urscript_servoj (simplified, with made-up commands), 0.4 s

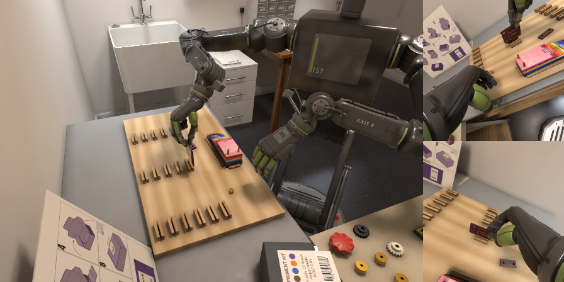R joints 53 74 -61 124 38 -74 100, 475 -334 110, 23 22 -95, 75 -66 4, 0, tips 15 40 124, 24 54 125, 7 54 125, -10 41 58, -21 41 52. L joints 68 18 -78 107 48 -70 52, 430 -89 88, -9 -11 -99, -80 61 0, 35, tips 15 -22 125, 21 -71 125, 4 -72 126, -12 -73 122, -27 -75 109. Torso joints 388. Base. Camera 1046 66 618, -71 -39 -59, -48 88 0
right: servoj([0.9328, 1.2989, -1.0659, 2.1727, 0.6666, -1.2985, 1.7527])
right: rq_move(255)
right: set_thumb([0.015, 0.040, 0.124])
right: set_index([0.024, 0.054, 0.125])
right: set_middle([0.007, 0.054, 0.125])
right: set_ring([-0.010, 0.041, 0.058])
right: set_little([-0.021, 0.041, 0.052])
left: servoj([1.1812, 0.3068, -1.3562, 1.8604, 0.8377, -1.2279, 0.9130])
left: rq_move(162)
left: set_thumb([0.015, -0.022, 0.125])
left: set_index([0.021, -0.071, 0.125])
left: set_middle([0.004, -0.072, 0.126])
left: set_ring([-0.012, -0.073, 0.122])
left: set_little([-0.027, -0.075, 0.109])
set_torso([0.388])
set_base([0.000, 0.000, 0.0000])

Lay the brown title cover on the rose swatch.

right: servoj([1.0514, 1.2605, -0.9743, 2.0464, 1.1017, -1.4385, 1.5877])
right: set_thumb([0.017, 0.054, 0.119])
right: set_index([0.022, 0.047, 0.123])
right: set_middle([0.006, 0.047, 0.122])
right: set_ring([-0.011, 0.042, 0.057])
right: set_little([-0.021, 0.041, 0.051])
left: servoj([1.1812, 0.3065, -1.3562, 1.8592, 0.8380, -1.2274, 0.9124])
left: set_thumb([0.015, -0.021, 0.125])
left: set_index([0.021, -0.072, 0.126])
set_base([0.000, 0.000, 0.0004])
